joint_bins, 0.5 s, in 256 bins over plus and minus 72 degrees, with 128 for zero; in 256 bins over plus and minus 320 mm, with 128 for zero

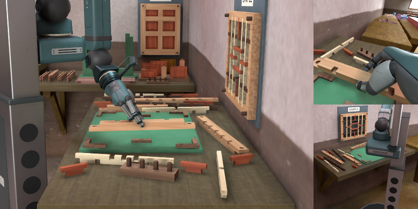R joints 90 48 131 -49 48, 96 -493 89, 45 -36 -82, -60 -80 2, 13, tips 15 27 124, 16 66 125, 6 44 64. Torso joints 717. Base. Camera -576 -1487 413, 58 79 -22, 81 -59 1

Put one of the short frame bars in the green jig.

127 129 132 122 128 0 128 128 128 128 128 128 128 128 127 128 128 128 128
